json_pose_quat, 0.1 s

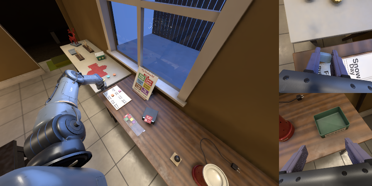R 371 -400 137, 71 -1 -71, -1 -100 0, 94. L 216 891 49, 8 45 -89, 99 -16 1, 28. Base. Head 59 51. Camera 199 66 839, 33 55 -77, 86 -51 0
{"right": {"position": [0.371, -0.400, 0.137], "rotation": [0.004, 0.924, -0.005, 0.382], "gripper": 0.094}, "left": {"position": [0.216, 0.891, 0.049], "rotation": [0.149, -0.738, -0.631, -0.185], "gripper": 0.028}, "base": [0.000, 0.000, 0.000], "head": [1.031, 0.882]}

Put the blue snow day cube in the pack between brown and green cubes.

{"left": {"position": [0.224, 0.862, 0.065], "rotation": [0.155, -0.757, -0.583, -0.251], "gripper": 0.025}}
